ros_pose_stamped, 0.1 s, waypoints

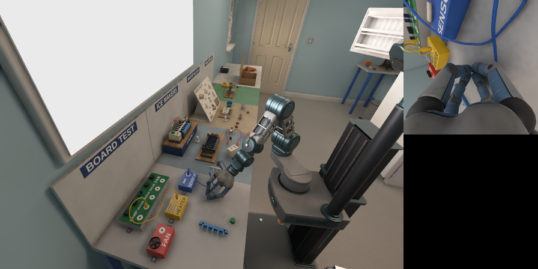R 493 100 27, 59 34 -73, -80 35 -48, 7, tips 0 -10 159, 17 0 161, 0 16 161, -11 0 159. Base. Camera 482 713 824, 8 -82 -57, -99 -11 2
pose: {position: {x: 0.4928, y: 0.1003, z: 0.0268}, orientation: {x: -0.567, y: 0.737, z: -0.049, w: 0.364}}
gripper: {position: 0.0069}
thumb: {thumb_x: 0.0000, thumb_y: -0.0096, thumb_z: 0.1588}
index: {index_x: 0.0165, index_y: 0.0000, index_z: 0.1609}
middle: {middle_x: 0.0000, middle_y: 0.0163, middle_z: 0.1609}
ring: {ring_x: -0.0109, ring_y: 0.0000, ring_z: 0.1593}
base: {forward: 0.0000, left: 0.0000, turn_left: 0.000}

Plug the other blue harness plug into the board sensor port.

pose: {position: {x: 0.4939, y: 0.1012, z: 0.0242}, orientation: {x: -0.567, y: 0.738, z: -0.049, w: 0.363}}
gripper: {position: 0.0000}
thumb: {thumb_x: 0.0000, thumb_y: -0.0032, thumb_z: 0.1559}
index: {index_x: 0.0040, index_y: 0.0000, index_z: 0.1549}
middle: {middle_x: 0.0000, middle_y: 0.0038, middle_z: 0.1549}
ring: {ring_x: -0.0026, ring_y: 0.0000, ring_z: 0.1545}
base: {forward: 0.0010, left: 0.0000, turn_left: 0.001}
